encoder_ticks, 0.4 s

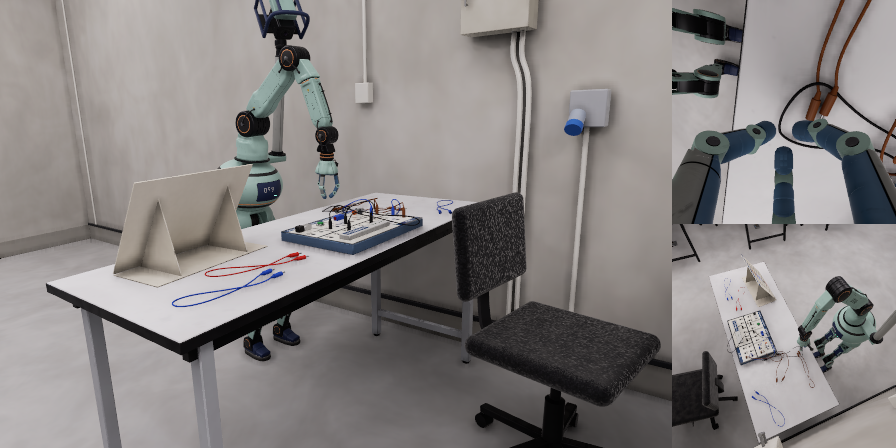R joints -4 32 120 0 23 19, 380 31 819, -6 1 -100, 96 -26 -6, 19, tips 0 -17 147, 15 9 147, -15 8 147. Torso joints 277. Base. Camera 1717 -1517 1174, -62 75 -23, 77 63 -3
2003,2418,3417,2050,2308,2261,19,0,-17,147,15,9,147,-15,8,147,277,0,0,2048

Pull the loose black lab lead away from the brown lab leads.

2002,2448,3412,2048,2283,2253,18,0,-18,147,15,9,147,-15,9,147,277,0,0,2048
